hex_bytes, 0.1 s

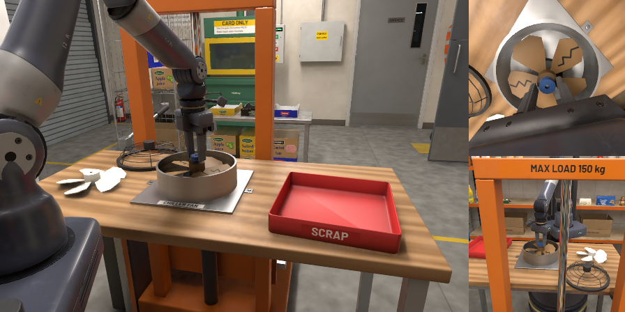R -110 276 821, 1 100 1, 69 0 -72, 40. Base. Camera 373, -1 33 95, 100 2 0

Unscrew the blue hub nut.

8008008008008008009D1800800800
